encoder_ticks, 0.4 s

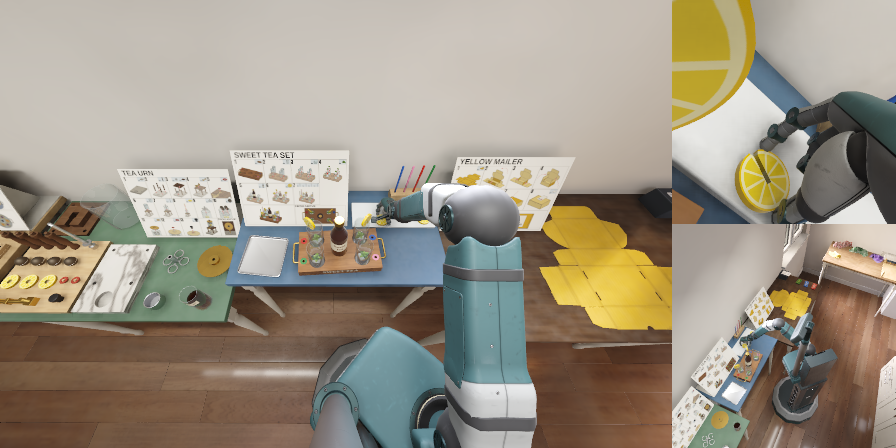R joints -44 52 96 -6 0, 497 446 27, 1 1 -100, 72 70 1, 20, tips -5 23 124, 35 70 126, 6 45 78. Torso joints 674. Base. Head 44 57. Camera -10 222 792, 38 38 -84, 70 -71 0
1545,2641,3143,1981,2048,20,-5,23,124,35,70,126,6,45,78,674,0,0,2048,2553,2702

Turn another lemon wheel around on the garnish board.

1546,2641,3143,1982,2047,7,-1,24,124,32,68,125,6,45,78,674,0,0,2048,2553,2702
